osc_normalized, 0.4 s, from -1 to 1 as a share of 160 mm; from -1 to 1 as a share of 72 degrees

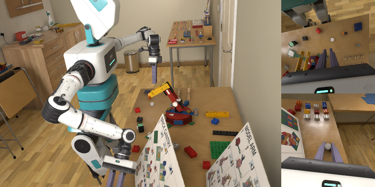R 268 -639 821, -18 -68 -71, -97 25 1, 26. L 350 162 982, -6 -6 -100, 4 100 -6, 14. Base. Camera 588 -1322 1607, -20 88 -42, 98 17 -10

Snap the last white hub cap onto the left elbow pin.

[-0.001, 0.235, 0.299, 0.156, 0.037, -0.051, 0.68, -0.052, 0.096, -0.326, 0.011, 0.188, 0.096, 0.35, 0.000, 0.000, 0.000]
